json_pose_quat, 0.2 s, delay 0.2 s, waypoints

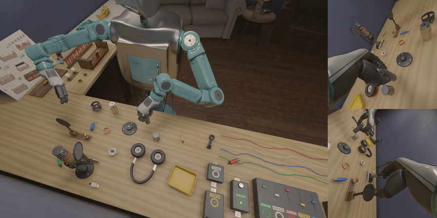R 489 -295 250, 39 3 -92, 43 88 21, 46, tips 15 16 124, 21 77 126, 4 78 126. L 419 101 147, 0 0 -100, -79 61 0, 20, tips 15 -27 124, 22 -62 125, 4 -62 125. Base. Camera 834 302 823, -58 -15 -80, -26 97 0
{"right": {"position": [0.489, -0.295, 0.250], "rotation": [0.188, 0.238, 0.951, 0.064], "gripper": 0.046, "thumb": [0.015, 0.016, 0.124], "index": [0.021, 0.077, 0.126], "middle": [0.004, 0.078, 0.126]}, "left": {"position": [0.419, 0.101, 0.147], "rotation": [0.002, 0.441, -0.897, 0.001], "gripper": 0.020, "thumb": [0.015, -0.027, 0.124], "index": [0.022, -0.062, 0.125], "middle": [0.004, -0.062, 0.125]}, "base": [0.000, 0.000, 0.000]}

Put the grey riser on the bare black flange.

{"right": {"rotation": [0.189, 0.238, 0.950, 0.066]}, "left": {"position": [0.426, 0.028, 0.141], "rotation": [0.000, 0.687, -0.727, 0.007], "gripper": 0.005, "thumb": [0.016, -0.040, 0.121], "index": [0.021, -0.055, 0.123], "middle": [0.004, -0.058, 0.123]}}
